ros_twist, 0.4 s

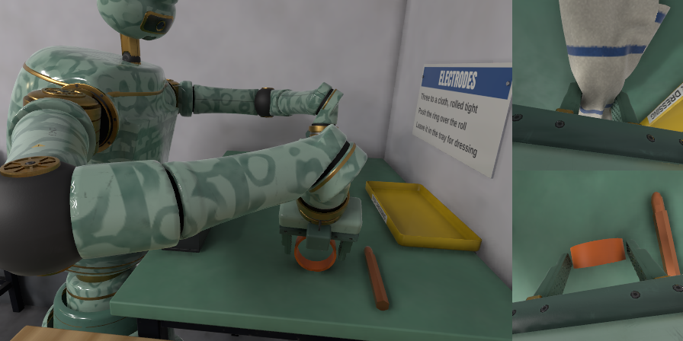R 519 -255 897, 5 52 -85, 99 -11 -1, 77. L 559 19 902, 1 -21 -98, 100 0 1, 34. Base. Camera 446 -752 1184, -5 95 -30, 100 6 3

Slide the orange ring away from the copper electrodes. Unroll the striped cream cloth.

right_twist: {linear: {x: 0.000, y: -0.003, z: 0.006}, angular: {x: 0.01, y: -0.01, z: 0.00}}
right_gripper: {position: 0.090}
left_twist: {linear: {x: 0.016, y: 0.010, z: -0.036}, angular: {x: 0.01, y: 0.02, z: 0.04}}
left_gripper: {position: 0.024}
cmd_vel: {linear: {x: 0.000, y: 0.000}, angular: {z: 0.000}}
